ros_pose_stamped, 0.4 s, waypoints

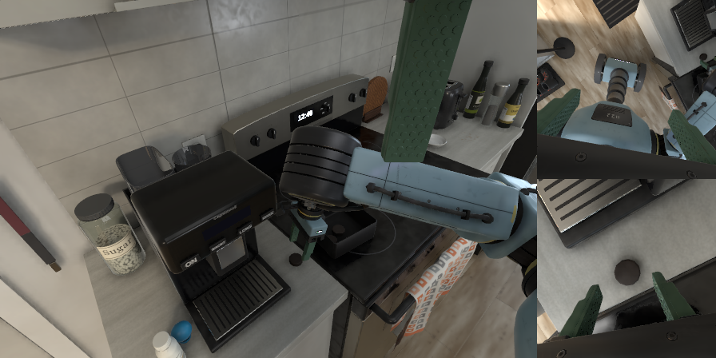R 369 -437 53, 21 12 -97, 50 -87 0, 63. L 292 -6 602, 0 0 -100, 0 -100 0, 110. Camera 342 71 679, 15 -78 -60, -99 -12 -8
right_pose: {position: {x: 0.3685, y: -0.4371, z: 0.0527}, orientation: {x: -0.959, y: -0.256, z: -0.119, w: 0.033}}
right_gripper: {position: 0.0630}
left_pose: {position: {x: 0.2922, y: -0.0056, z: 0.6019}, orientation: {x: 1.000, y: 0.000, z: 0.000, w: 0.001}}
left_gripper: {position: 0.1100}

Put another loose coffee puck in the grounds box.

right_pose: {position: {x: 0.3781, y: -0.4322, z: 0.0104}, orientation: {x: -0.958, y: -0.256, z: -0.124, w: 0.034}}
left_pose: {position: {x: 0.2920, y: -0.0057, z: 0.6018}, orientation: {x: 1.000, y: 0.000, z: 0.000, w: 0.001}}
